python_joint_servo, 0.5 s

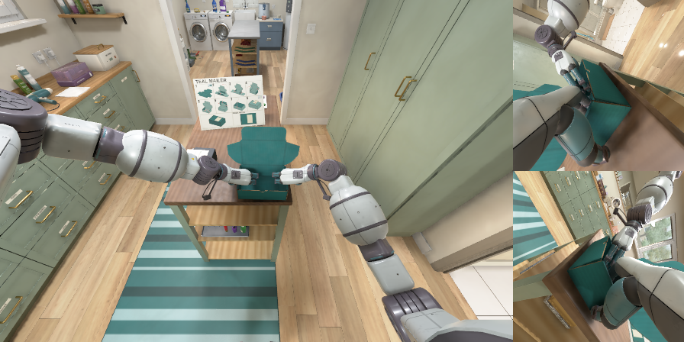R joints 23 24 -16 98 66 -63 -89, 674 -129 879, 58 15 -80, -6 99 14, 19, tips 21 41 152, 30 82 155, 5 78 153. L joints 97 37 -131 101 -14 -11 54, 676 66 876, 60 -3 -80, 2 100 -2, 59, tips 21 -19 153, 30 -101 154, 6 -96 154. Torso joints 566. Base. Head 0 47. Camera 107 1 1546, 68 0 -73, 0 -100 0
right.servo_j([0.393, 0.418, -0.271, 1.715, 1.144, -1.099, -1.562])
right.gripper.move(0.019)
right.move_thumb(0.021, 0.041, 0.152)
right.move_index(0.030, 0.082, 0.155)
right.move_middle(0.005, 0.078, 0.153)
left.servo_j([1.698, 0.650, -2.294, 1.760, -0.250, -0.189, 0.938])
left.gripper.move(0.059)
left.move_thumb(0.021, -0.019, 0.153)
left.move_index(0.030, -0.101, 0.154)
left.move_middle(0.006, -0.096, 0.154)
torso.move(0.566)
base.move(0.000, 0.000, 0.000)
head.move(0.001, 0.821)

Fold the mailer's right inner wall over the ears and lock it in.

right.servo_j([0.395, 0.414, -0.262, 1.702, 1.136, -1.108, -1.574])
right.gripper.move(0.003)
right.move_thumb(0.023, 0.062, 0.145)
right.move_index(0.030, 0.064, 0.149)
right.move_middle(0.006, 0.071, 0.151)
left.servo_j([1.715, 0.622, -2.332, 1.749, -0.232, -0.197, 0.936])
left.gripper.move(0.044)
left.move_index(0.032, -0.090, 0.155)
